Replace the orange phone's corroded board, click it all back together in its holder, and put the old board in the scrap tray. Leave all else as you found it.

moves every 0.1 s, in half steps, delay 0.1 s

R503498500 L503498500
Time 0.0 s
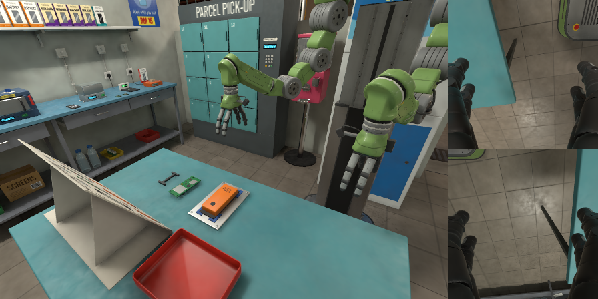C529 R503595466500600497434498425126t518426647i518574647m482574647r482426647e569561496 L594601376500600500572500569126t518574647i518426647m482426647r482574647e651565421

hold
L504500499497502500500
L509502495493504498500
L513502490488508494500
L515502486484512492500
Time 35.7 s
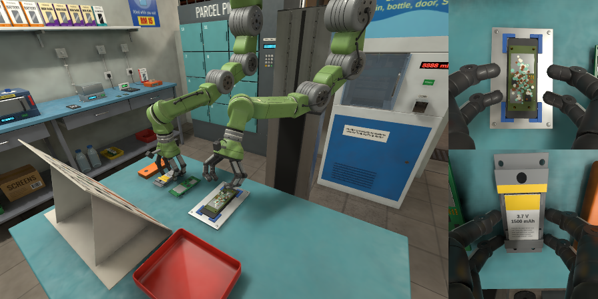C529 R440625425499600498419501558052t518466646i518534646m482534646r482466646e493548482 L490610384470586459419500558050t518533633i518467632m482467632r482533632e578558445

hold
hold
Rm500501500
hold
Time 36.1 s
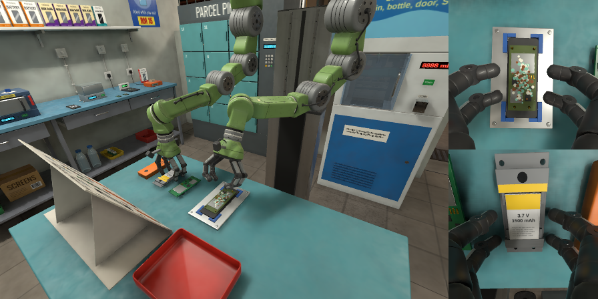C529 R440625425499600498419501558061t518461646i518538646m482538646r482462646e493549482 L491610384471586459419500558051t518533633i518467632m482467632r482533632e578558445

R503500500 L502500499
hold
hold
hold
L502508499513500490500
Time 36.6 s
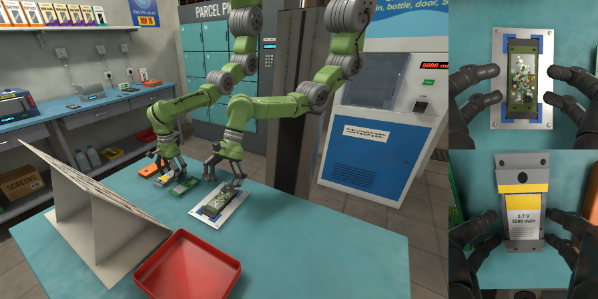C529 R440625425499600498419501558061t518461646i518538646m482539646r482462646e493549482 L491610384471586459419500558051t518533633i518467632m482467632r482533632e578558444

L500520497525500480500
L498524494531500478500
L496524495531500478500
L498522497531500478500
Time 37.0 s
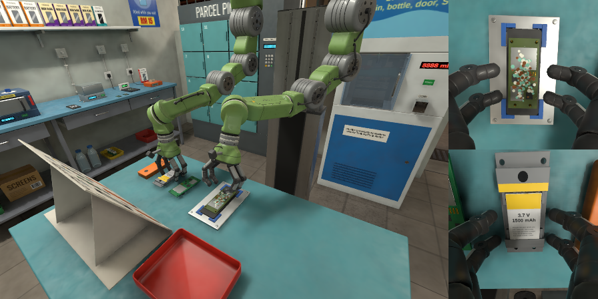C529 R440625425499600498419501558061t518461646i518538646m482539646r482462646e493549482 L491614384480594472419500558051t518533633i518467632m482467632r482533632e570554439

L500522497531500478500
L500524497528500481500
L500524497523500485500
L502526499514500492500
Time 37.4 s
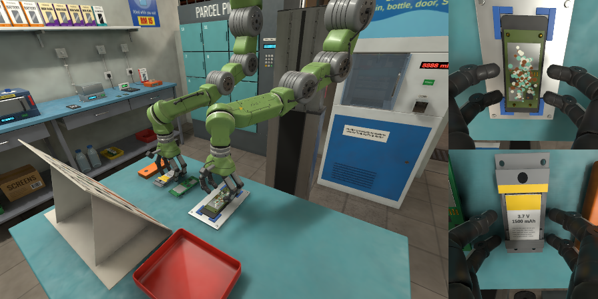C529 R440625425499600498419500558061t518461646i518538646m482539646r482462646e493549482 L490620384496600494419500558051t518533633i518467632m482467632r482533632e557545428

L503526500
L504520502
hold
hold
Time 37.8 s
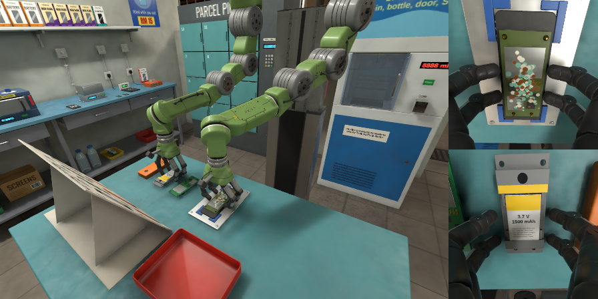C529 R440625425499600498419500558061t518461646i518538646m482539646r482462646e493549482 L490626383500600500419500558051t518533633i518467632m482467632r482533632e553542424

Lt500497498i500503498m500503498r500497498
Lt500492498i500509498m500508498r500491498
Lt500499500i500502500m500501500r500498500
Lt500498498i500504498m500504498r500496498
